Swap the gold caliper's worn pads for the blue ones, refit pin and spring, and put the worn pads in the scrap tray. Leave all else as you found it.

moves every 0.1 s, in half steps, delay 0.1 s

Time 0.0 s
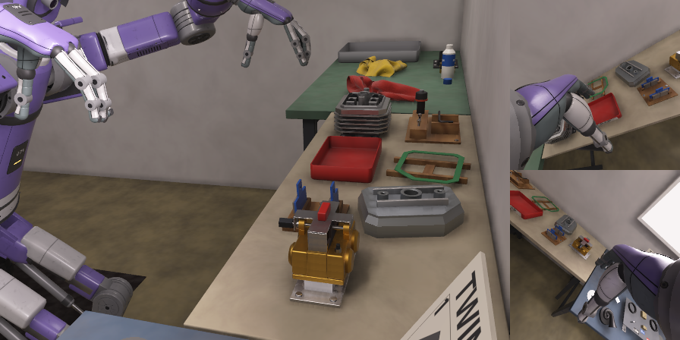C521 R435538409500600500598500482096t515488623i521606624m504606625r487607622e342509393 L507543506500600500402500518096t515512623i521394624m504394625r487393622e460528575

hold
B504499499
B515497495
B530495490
B544492485
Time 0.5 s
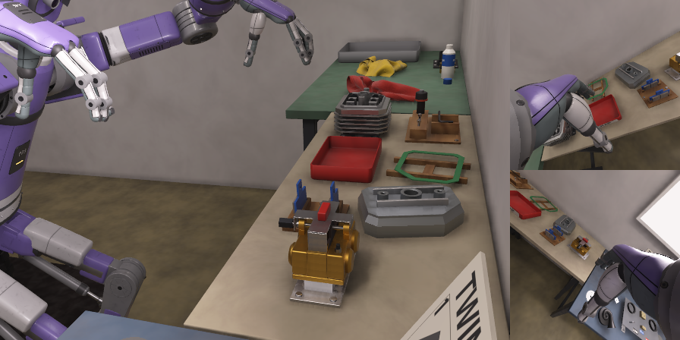C521 R438537406501600500598499481096t515488623i521606624m504606625r487607622e345509391 L512542502501600500402501519096t515512623i521394624m504394625r487393622e467528571

B555490482
B559489481
B558489481
B555490482
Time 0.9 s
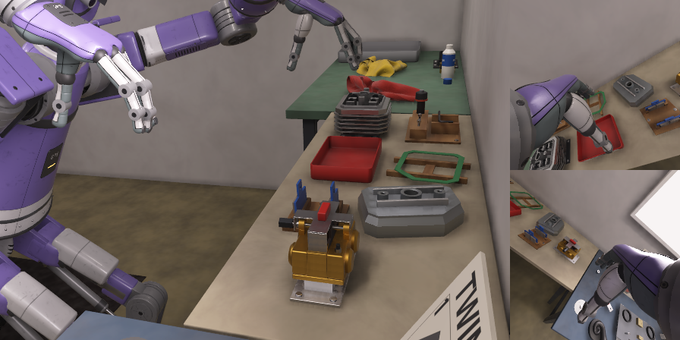C521 R454538394500600500597500476096t515488623i521606624m504606625r487607622e357510385 L532543487500600500403500524096t515512623i521394624m504394625r487393622e486528561

B546492485
B534494488
B519496493
hold
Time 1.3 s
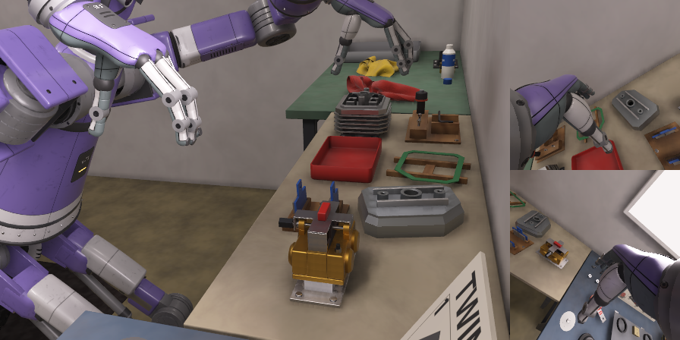C521 R467538383500600500596500472096t515488623i521606624m504606625r487607622e372509377 L549544472500600500404499528096t515512623i521394624m504394625r487393622e509528546

hold
hold
hold
hold
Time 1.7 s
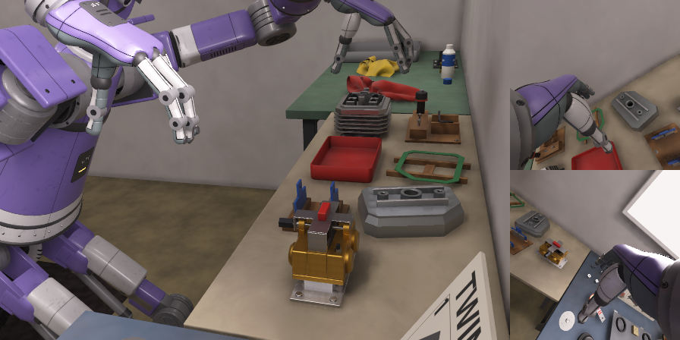C521 R466537384500600500596500472096t515488623i521606624m504606625r487607622e371509377 L548543473500600500404500528096t515512623i521394624m504394625r487393622e509528546

hold
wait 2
Rr500499500
Ri501500500m501500500r500482501
Ri502500500r501452490
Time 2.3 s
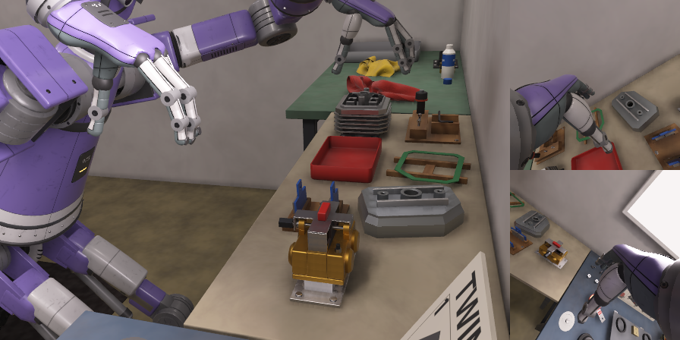C521 R466538383500600500596500472096t515488623i521606624m504606625r487602622e372509377 L548543472500600500404500528096t515512623i521394624m504394625r487393622e509528546

Ri502500500m502500500r502438461
Rr502456449
Rr502482461
Rr501498480
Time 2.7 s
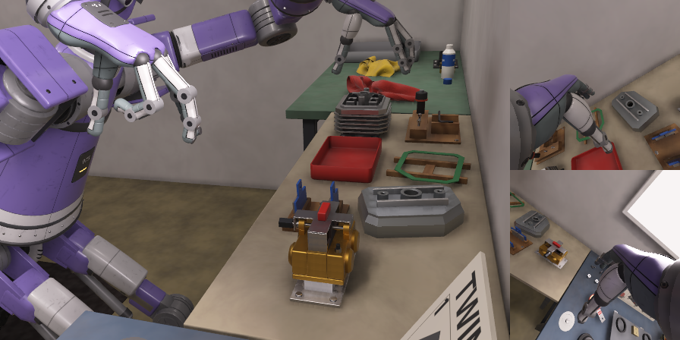C521 R466538383500600500596500472096t515488623i523606624m506606625r489541579e372509377 L548543472500600500404500528096t515512623i521394624m504394625r487393622e509528546

hold
Rr500500495
Rr500500498 Li499500500m500505500r500501500
Li497500500m500529496r500518501
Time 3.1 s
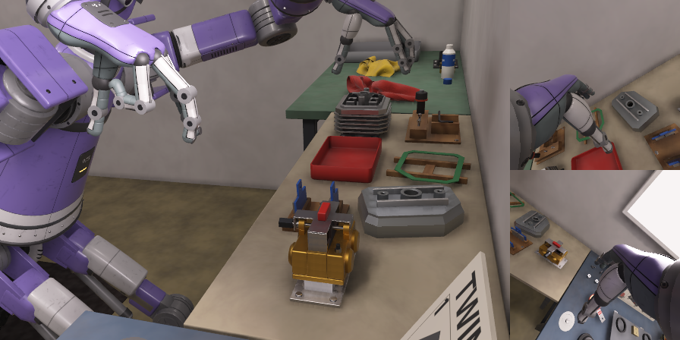C521 R466538383500600500596500472096t515488623i523606624m506606625r490540566e372509377 L548543472500600500404500528096t515512623i521394624m504394625r487393622e509528546

Li496500500m501553477r501548490
Li495500500m502553460r502563461
Lm502531455r502544449
Lm501511471r502518457
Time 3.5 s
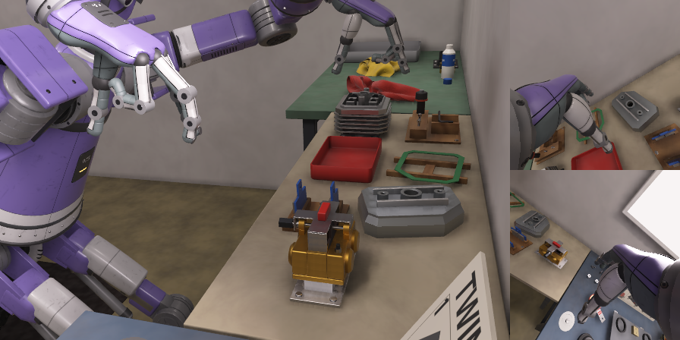C521 R466538383500600500596500472096t515488623i523606624m506606625r490540566e372509377 L548543472500600500404500528074t515512623i516395624m505452595r489453598e509528546

Lm500501489r501503483
Lm500501497r500501493
Lr500499497
Lr500499497
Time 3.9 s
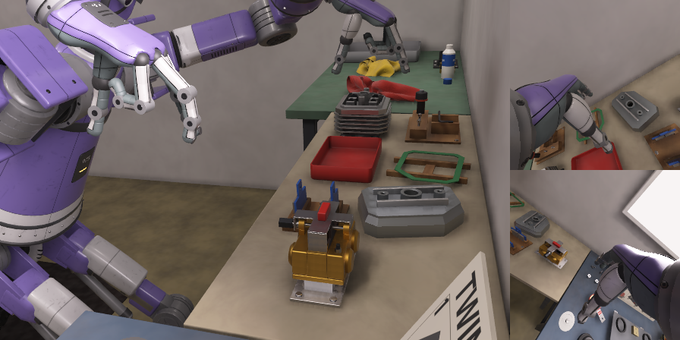C521 R466538383500600500596500472096t515488623i523606624m506606625r490540566e372509377 L548543472500600500404500528072t515512623i515395624m506456575r490460567e509528546

hold
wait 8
R506504504t500503501i501494501m500497500 L494504496501506497500t500497501i500508502
R514506507t500508501i501489501m500492500 L488508492502516495500t500492502i500514502
R524510513t500512501i500486501m500488500 L479512488505526491500t500489501i500516501
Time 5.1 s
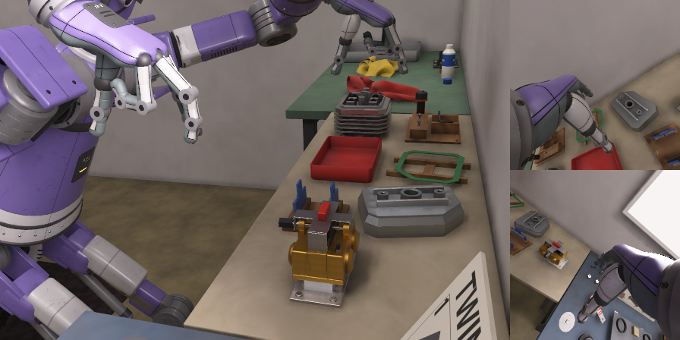C521 R468538384500600500596500472095t515491624i524599625m506603625r490540566e373509377 L547544472502600501406502533065t515509624i515402625m506457575r490460566e509528546

R530514517500502500500t500512500i500488500m500488500 L474516486507532490500t500488501i500512500
R539520522t500511500i500489500m500488500 L468518484506538489500t500490500i500510500
R547524525t500512500i500489500m500488500 L465520481505540487500t500490500i500512500
R550524527500502500500t500514500i500488500m500488500 L465520481507542486500t500490500i500512500
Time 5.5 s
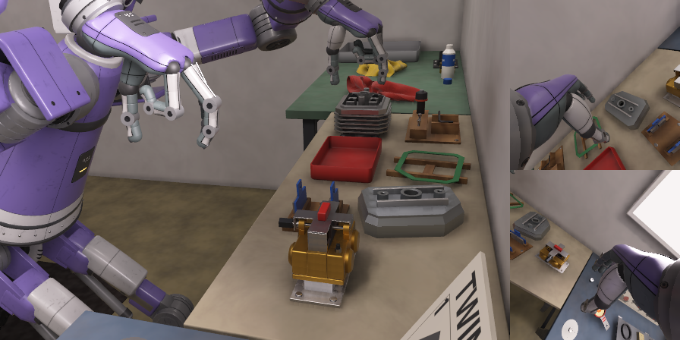C521 R476542388500600500596500471065t515506624i524584626m506587625r490540566e380503377 L541547468511599503418508557043t515495625i515418626m506457575r490460566e509532549

R551524529t500512500i500488500m500488500 L467520482508542488500t500490500i500512500
R551526529t500511500i500488500m500488500 L467520482508542488500t500491500i500512500
R552524527t500510500i500488500m500488500 L467520482508540488500t500491500i500506500e498510514
R553524528501502497500t500509500i500494500m500489500 L465520481508540488500t500491500i500505500
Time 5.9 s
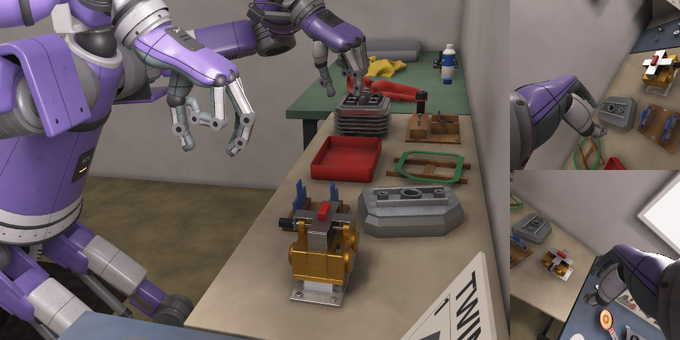C521 R487547394499600500595501470035t515520624i524569626m506572625r490540566e391494379 L534552464523597504440511579024t515484625i515432626m506457575r490460566e508535552

R553524528t500509500i500496500m500495500 L465522481506542489500t500490500
R551524529t500503500m500496500 L466520483506540489500t500495499i500508499
R551524529500502500500t500504500e566488505 L466520485505540487500t502477493i504525491m500500498r500500498
R550524527t501510497i499494498m500493498r500500499e567506493 L466520483507540486500t500496500i499500500m500499500r500500501
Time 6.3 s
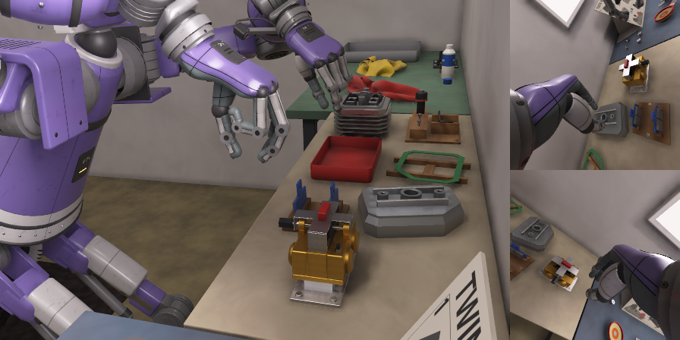C521 R498553401499600500595500469023t515528624i524565626m506565626r490540566e405488383 L527556460533594500468511594007t516472623i516443624m506457574r490460565e508538554

R552524527t500502500i500499500m500499500r500500501e565508496 L467522482508540488500t501485496i502509496m500500498r500500499
R552526527501502497500i500501500r500500501e566510500 L467522480508542488500t499508503i498486504m500500501r500500501
R550526527e565518496 L468520484506542489500i498491502
R549532524500502500500e565528492 L466520485506542489500i498489503
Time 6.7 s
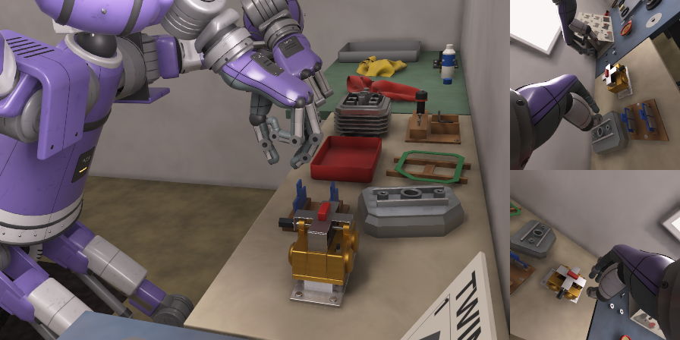C521 R507557406500600500595500468018t515531624i524564625m506564625r490540567e416489382 L521560457540591495494508600002t516466623i517442624m506457574r490460565e508540554

R545538521r500500499e562534491 L468520484507540486500
R537542514e552536489 L471518485506536489500
R528544509e541534488 L474516488505532491500
R520540504e527526492 L481512491506524493500
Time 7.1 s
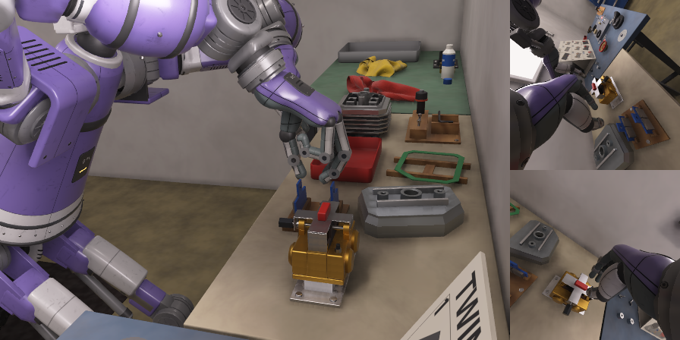C521 R516565410499600500594501467020t515530624i524564625m506564625r490540566e429496381 L515563453546588487523503597011t515472625i515435625m506457574r490460566e508542553

R512534501 L486510493504518494500
R506524499 L492504497501510497500
R504518500e507516492
hold
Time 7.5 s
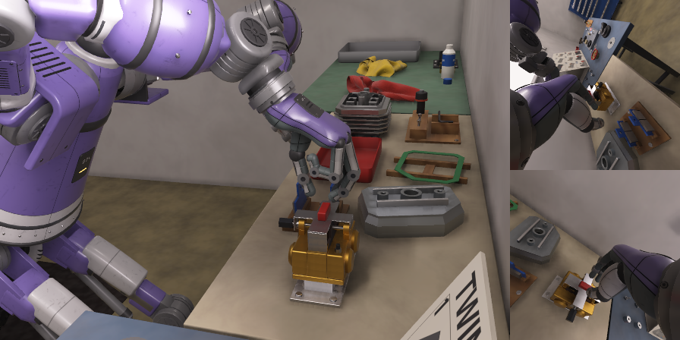C521 R519572410500600500594500467020t515530624i524564625m506564625r490540566e435501379 L512565452547587483534500594011t515472625i515435625m506457574r490460566e509543552

hold
R500500500
L500500500
R500502500
R500512500
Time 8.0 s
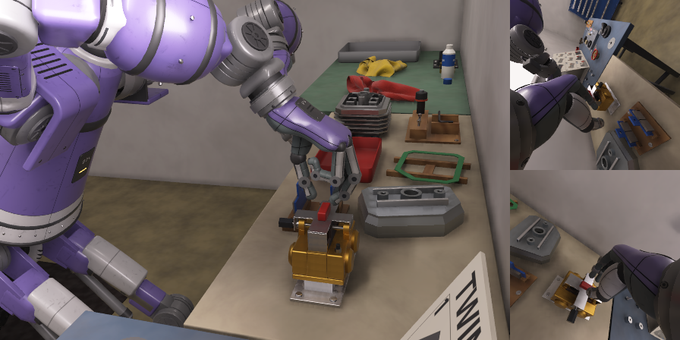C521 R519573410500600500594500467020t515530624i524564625m506564625r490540566e435502379 L512565452547587483534500594011t515472625i515435625m506457574r490460566e509544552

R500522500t500503500i500497500m500497500
R498526501501502497500t500505500i500495500m500495500
R498524501t500505500i500495500m500495500
R500516500500500500500t500505500i500495500m500495500
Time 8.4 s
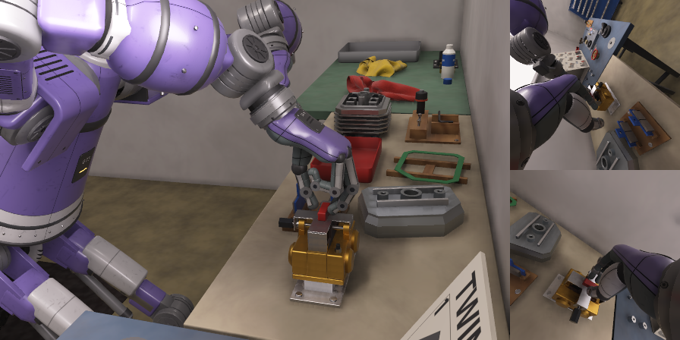C521 R519578410501600500594499466012t515534624i524560625m506560626r490540566e436503379 L512565452547587483533500594011t515472625i515435625m506457574r490460566e509544552

Rt500505500i500495500m500500499
Rt500501499i500499499m500498499
Rt502520492i498491496m500490495r500500499
Rt505538479i496481491m499480490r500500497
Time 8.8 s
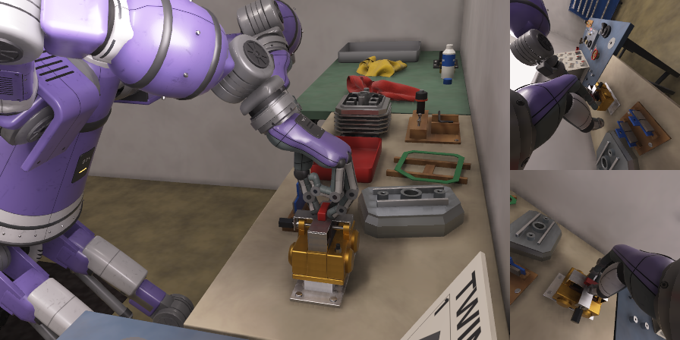C521 R519578410500600500594500466008t515536624i524559625m506559625r490540566e436504379 L512565452547587483533500594011t515472625i515435625m506457574r490460566e509544552

R500498500t508548468i495474487m498475485
R500492500r500500497
R499482498m499475485r500500497
R500470500m498475485
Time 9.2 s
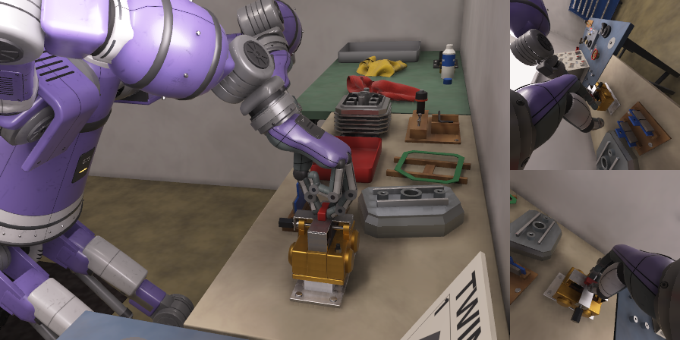C521 R519578410500600500594500467005t515538624i523558625m507558625r490540562e436503379 L513565452547587483533500594011t515472625i515435625m506457574r490460566e509544552

R500462500i495474487r500500497
R500470500
R500476500t507545469r500501497
R500486500
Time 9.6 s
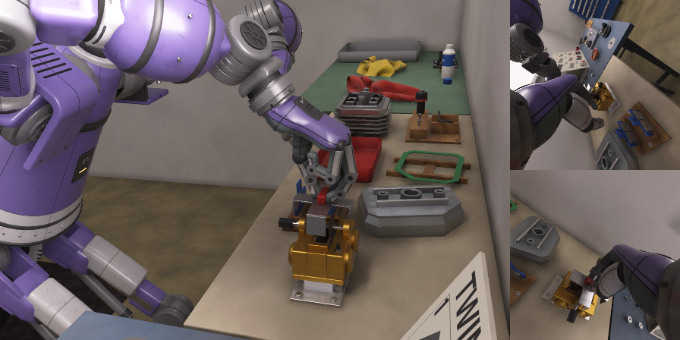C521 R519572410500600500594500466005t515538623i524558625m506558625r490540559e434501379 L512565452547587483534500594011t515472625i515435625m506457574r490460566e509544552

hold
Rr500501499
R500500500
R498498501t507543472i495476488m498477486r500501499
R497484499t505537478i496479490m499480489r500501499
R495472494t504531485i496483493m499484492r500501499 L498500496
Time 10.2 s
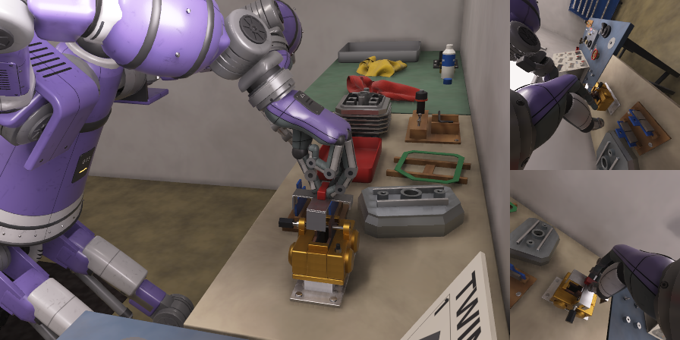C521 R519570410500600500594500467005t515538623i524558625m506558625r490542557e434500379 L512565452547587483533500594011t515472625i515435625m506457574r490460566e509544552

R482474480t503523490i499486495m499487494 L496504482
R463486464t501520492i503487496m500491496 L492508464
R445498448t498518493i501488496m499492496 L487514438
R433504436t498516494e415546451 L483518415500498500500
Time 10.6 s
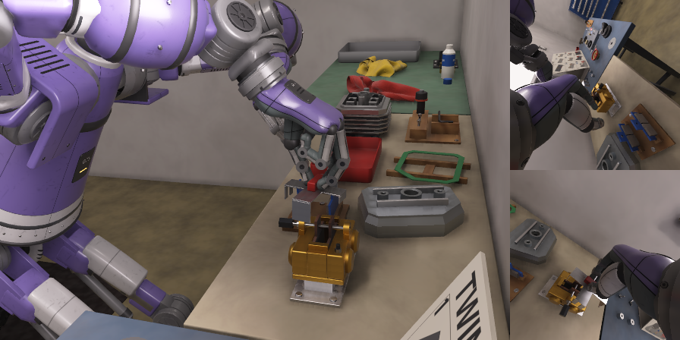C521 R515566406500600500594500466006t517537624i522560626m506557625r490543556e427500377 L512566448547587483534500594011t515472625i515435625m506457574r490460566e509544548

R427508428t498515494i500490496m500493496e406564449 L479522404
R426510426i499492497m500493497 L480522399
R428508430t500515495 L480528405499498498500e496504411
R426508431498498501500t501514495i499494498 L483536415
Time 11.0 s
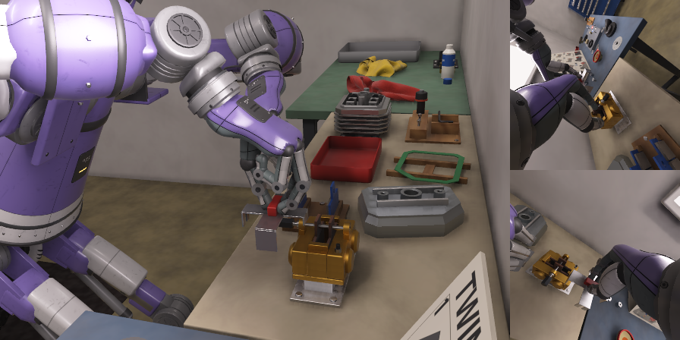C521 R498567390501600500594499467007t515536624i523557625m506558625r490543556e403518365 L507571427547587484532500595011t515472625i515435625m506457574r490460566e511545524

R432508435 L487548438
R440508442 L491560462
R456506459501500502500i499495498 L498556486
R470504474 L501540497
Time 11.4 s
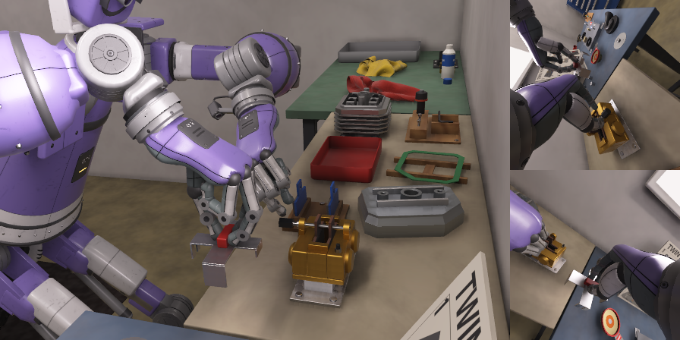C521 R484569377501600500595499468007t515536624i524558625m506559625r490543556e390541363 L505582415547587485532500595011t515472625i515435625m506457574r490460566e509551516

R484500485499500503500 L500522500
R495500494i499494498
hold
hold
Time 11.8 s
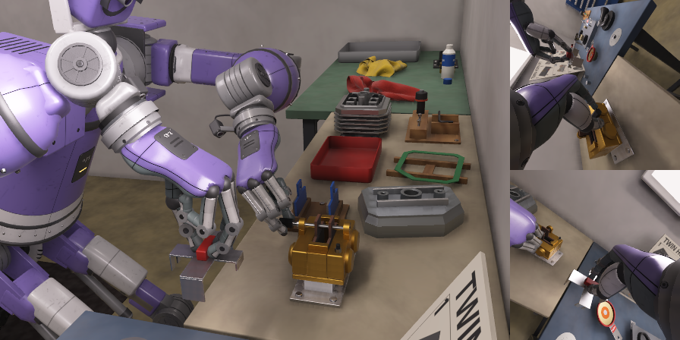C521 R482569374500600500595500468007t515536624i524558625m506559625r490543556e389544363 L505586415548586484532500595011t515472625i515435625m506457574r490460566e509552516

L501500502t500495500i500503500
Lt500493500i500505500
L499498503i500505500
Lt500494500i501505500
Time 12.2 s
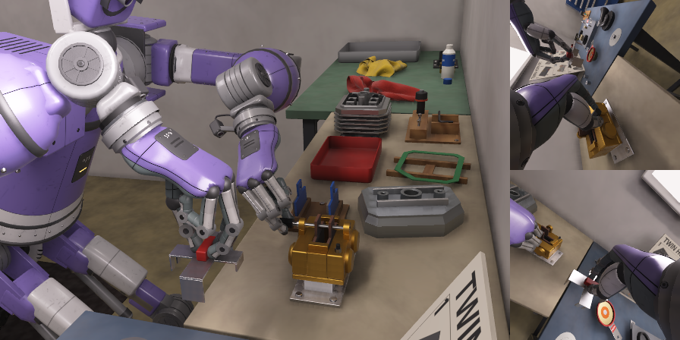C521 R482569374500600500595500468007t515536624i524558625m506559625r490543556e389544363 L505586415548587484532500595004t515467625i515439626m506457574r490460566e509552516

Lt500494500i500502500
Lt500493498i501507498
Lt502481492i503520492m500500497r500500498
Lt503470485i506531485r500500497
L496500500t504467483i507533482m500500497
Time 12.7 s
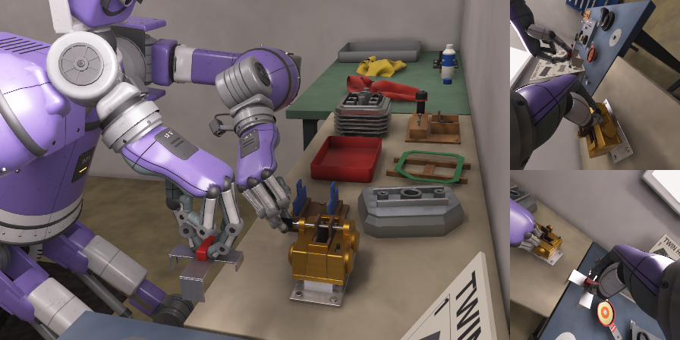C521 R482570374500600500595500468007t515536624i524558625m506559625r490543556e389544363 L505585415548587484532500595000t515464624i516441625m506456573r490460565e509552517

L490500502t504467483i507533482m500500497r500500497
L481500507m500500497r500500497
L469500510501502502500m500500497
L461498511t506468484i507534482m500500497r500500497
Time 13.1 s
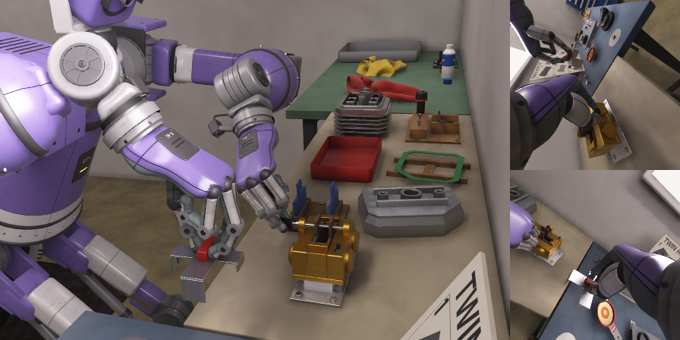C521 R482570374500600500595500468007t515536624i524558625m506559625r490543556e389544363 L503586416548586484532500595000t514463624i516441625m506456569r490460561e509553517

L459498512
L457500511m500500497r500499497
L458500513e500494496
L461500511m500500497r500499498
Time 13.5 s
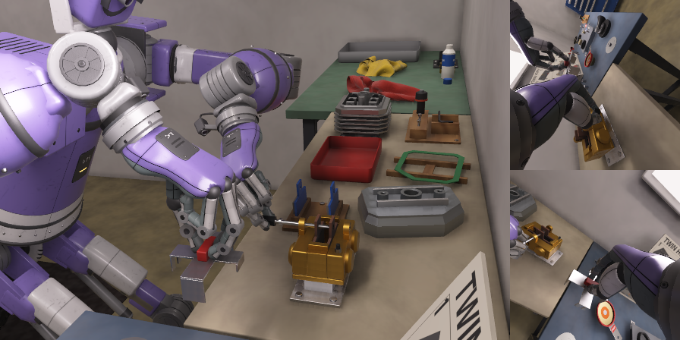C521 R482570374500600500595500468007t515536624i524558625m506559625r490543556e389544363 L496585418547587484532500595000t514463624i516441625m506456566r490459558e509553517

L465500510
Rt501513496
L486498502m500499498r500498499
hold
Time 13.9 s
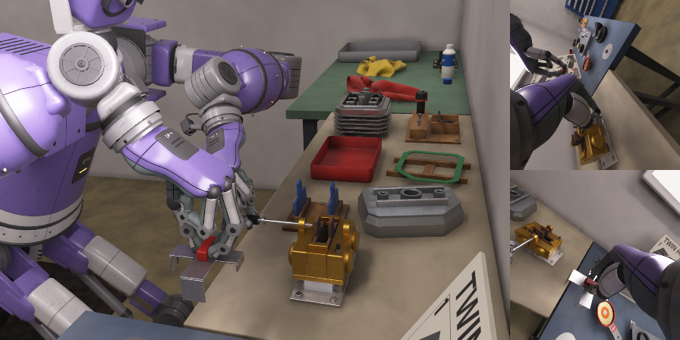C521 R482570374500600500595500468008t515536624i524558625m506558625r490543556e389544363 L492586420547587484532500595000t514463624i516441625m507456564r490458556e509553517

hold
L496500502t505475489i505526488
L500500500500500500500t502491497i502509497
Lt500501500i500499500m500500501r500501500
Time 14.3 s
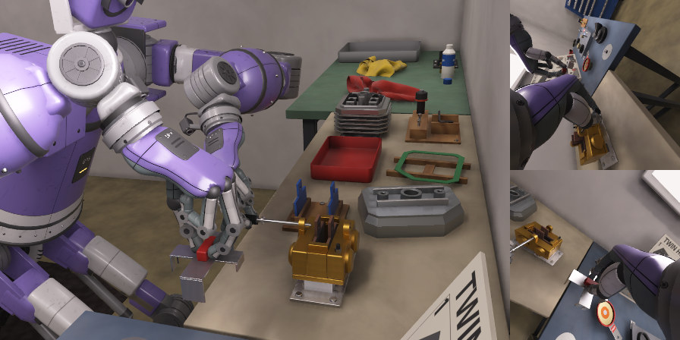C521 R482570374500600500595500468008t515536624i524558625m506558625r490543556e389544363 L492585420547587484532500595000t514463624i516441625m507455562r490457556e509553517

L500496500
L500480500t499502500i499499500
L502464499t500502500i500499500
L512452497501500502500t500507500i500495500m500501501r500500502
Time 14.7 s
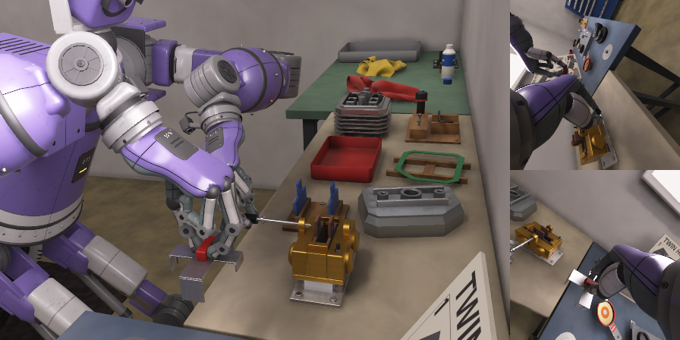C521 R482570374500600500595500468008t515536624i524558625m506558625r490543556e389544363 L492584420547587484532500595004t514465624i515438626m507455563r490457556e509552517

L529454491503500505500t501510500i500491499m500500502r500501505
L557470480503500512500i499494499m500502505r500502507
L581488471505500515500m500501508r500502507
L591498469506500517500m500501507r500501505
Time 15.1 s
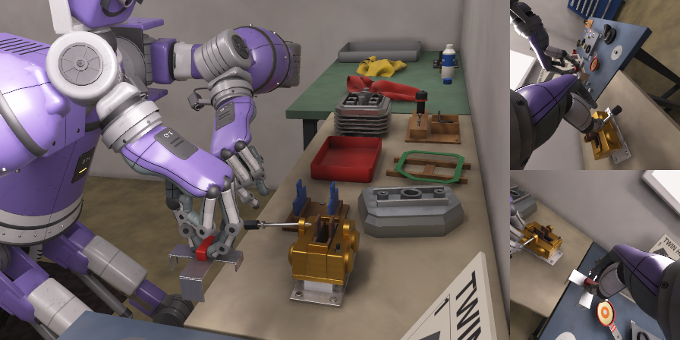C521 R481569374500600500595500468008t515536624i524558625m506558625r490543556e389544363 L500575417542590486532500595016t515475624i515431625m507457567r490459561e509547515

L587504468505500515500m500500505r500500503
L559514479502500510500
L534522488501500506500m499499502r500500501
L514516496
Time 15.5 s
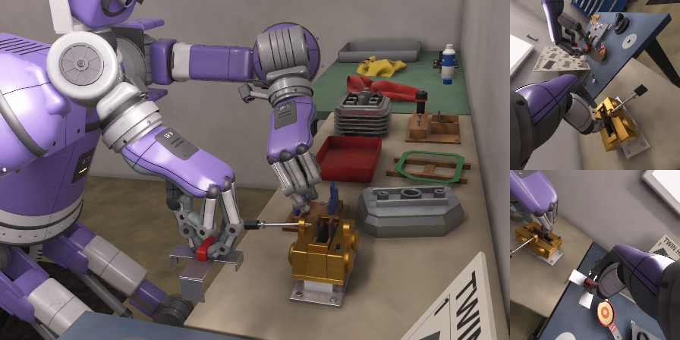C521 R482570374500600500595500468008t515536624i524558625m506558625r490543556e389544363 L514576412533594489532500595017t515476624i515431625m507457573r490460565e508548511

L504506498
hold
hold
L498510501e501498502
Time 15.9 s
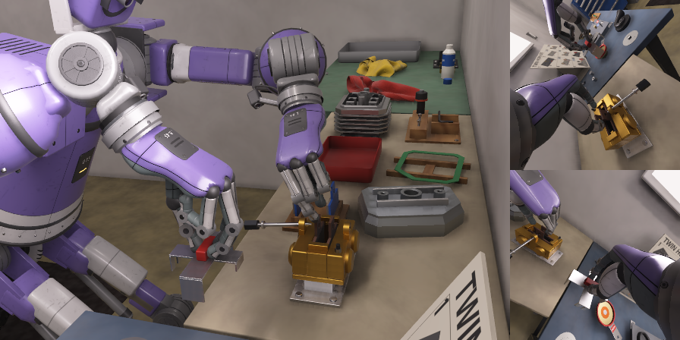C521 R482569374500600500595500468008t515536624i524558625m506558625r490543556e389544363 L516579411532594489532500595017t515476624i515430625m506456574r490460566e508549510

L498522501t500498500i500501500
L500526500499500498500t500496500i500504500
L500524500t500496500
L500514500t500496500
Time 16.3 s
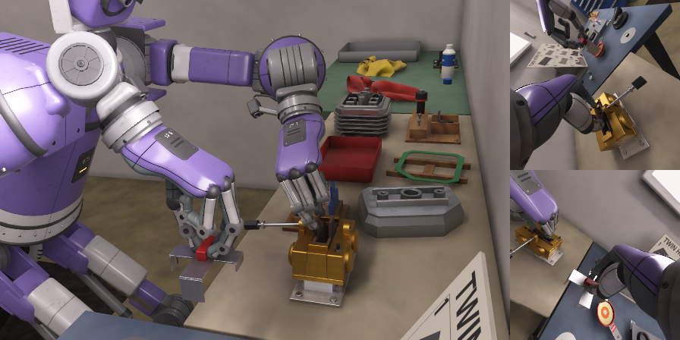C521 R482570374500600500595500468008t515536624i524558625m506558625r490543556e389544363 L516583411533594489532500595013t515473624i515433625m506456574r490460566e508551511

Lt500496500i500504500
hold
Lt500501500i501500500
Lt500494498i501506498m500500499r500500499
Lt501487496i502513496m500500497r500500497
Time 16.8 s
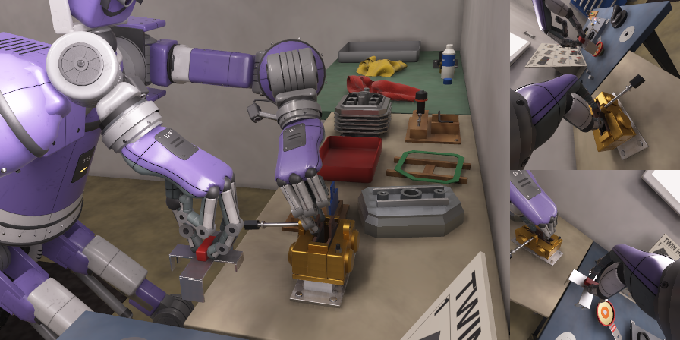C521 R482569374500600500595500468008t515536624i524558625m506558625r490543556e389544363 L516584411533594489532500595011t515471624i516434625m506456574r490460566e508551511

L500498500t502482494i502517494
L500484500i502516495m500500497r500500497
L500464500i502516495m500500497r500500497
L500436500m500500497
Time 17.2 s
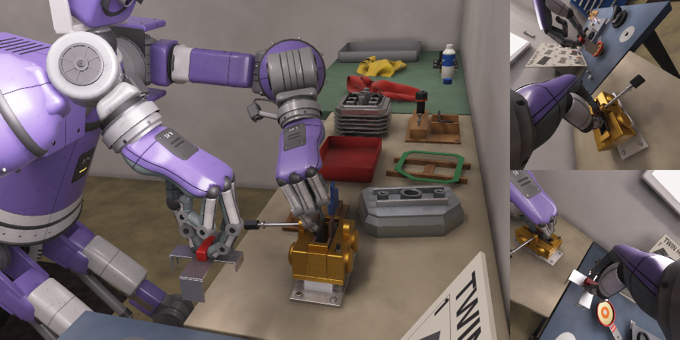C521 R482570374500600500595500468008t515536624i524558625m506558625r490543556e389544363 L516582411533594489532500595008t515469624i515436625m506456571r490460562e508549511

L501418502m500500497r500500497
L501418506m500500497r500499497
L502434519500496500500e503458512
L510460546502490499500t501484495m500500497r500499498
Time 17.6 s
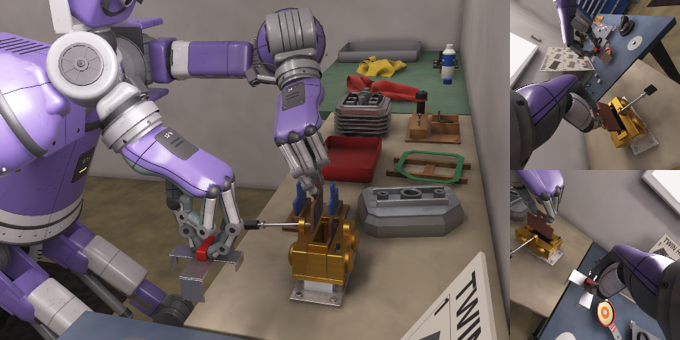C521 R482569374500600500595500468008t515536624i524558625m506558625r490543556e389544363 L516566412533594489532500595008t516469624i515435625m506456567r490459559e508540511

L518484576501484497500
L524496604499480498500m500500497r500499498
L526500622501476497500
L529502630501474497500e502504618
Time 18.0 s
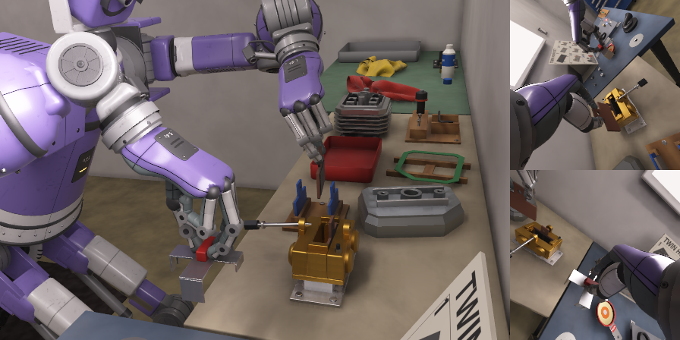C521 R482570374500600500595500468008t515536624i524558625m506558625r490543556e389544363 L520562430536593493520500598008t515469624i515435625m506456564r490458557e511541529

L529500634501472497500e492500625
L528500632502472499500e482500614
L529500634502472499500e473502616
L530502636501472497500e463506614
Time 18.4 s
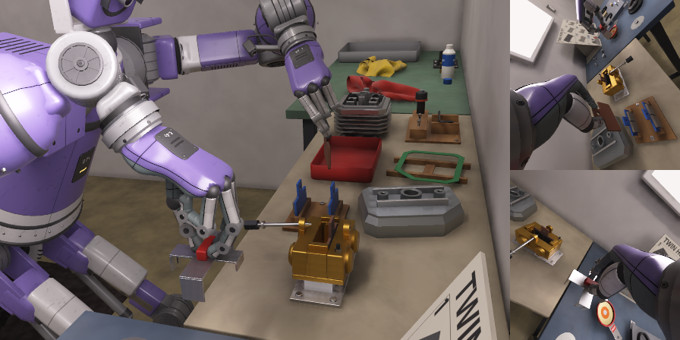C521 R482569374500600500595500468008t515536624i524558625m506558625r490543556e389544363 L526562455538592500502500600008t515469624i515435625m506456563r490458556e509541549

L531502633501472497500e454504610
L530502631502474499500e445500605
L531500633502472499500
L530500631501472497500
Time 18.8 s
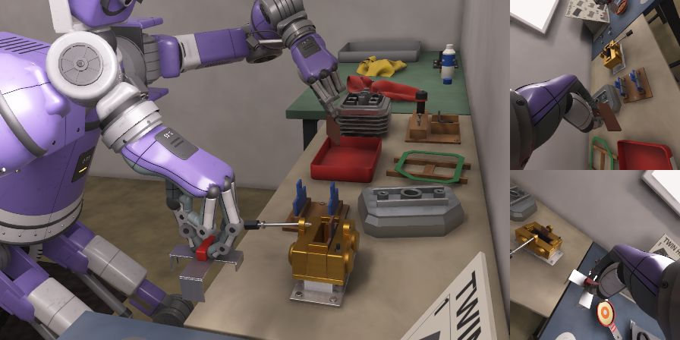C521 R482569374500600500595500468008t515536624i524558625m506558625r490543556e389544363 L533563487539592508480500598008t515469624i515435625m506456563r490458556e496542578

L529502630503474496500
L527508624503476496500
L525522610501478497500
L519544579500482500500
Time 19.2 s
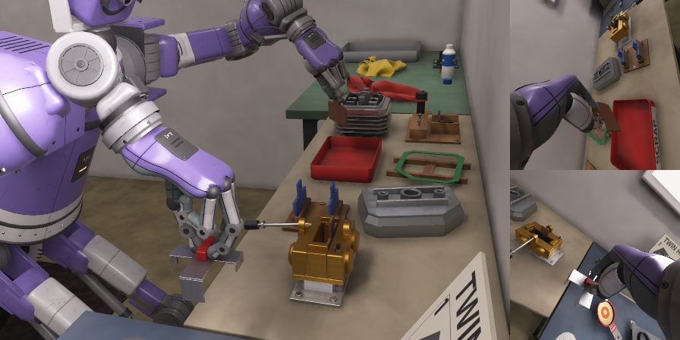C521 R482570374500600500595500468008t515536624i524558625m506558625r490543556e389544363 L539564514539591516462500593008t515469624i515435625m506456563r490458556e481542594

L513560551500488500500
L506558526
L502544510502498499500
L500524500
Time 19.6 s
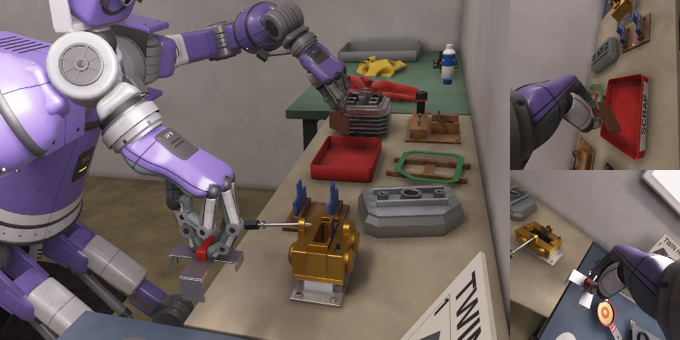C521 R482569374500600500595500468008t515536624i524558625m506558625r490543556e389544363 L541576524538591519455500590008t515469624i515435625m506456563r490458556e474544598

hold
hold
hold
Rt502514495i499495498 L500516500
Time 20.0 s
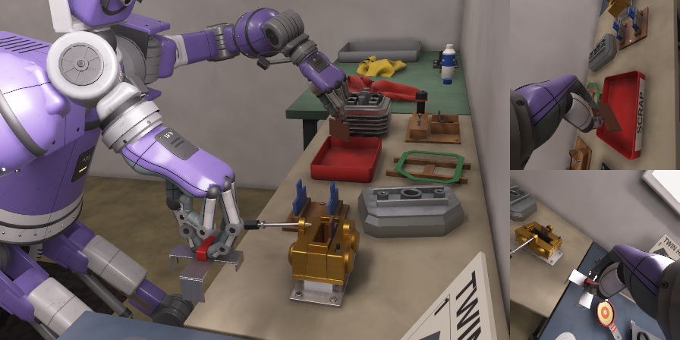C521 R482569374500600500595500468008t515536624i524558625m506558625r490543556e389544363 L541578524538591520455499589008t515469624i515435625m506456563r490458556e474544598

L499536498
L497552499
L500556500497500499500
L509544505
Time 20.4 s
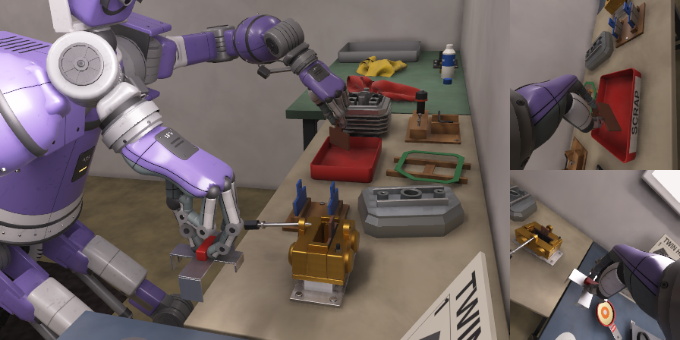C521 R482569374500600500595500468007t516536624i523559625m506558625r490543556e389544363 L541586524538591519455499589008t515469624i515435625m506456563r490458556e473546599

L519526509
L528512513
L532510516
L533516518
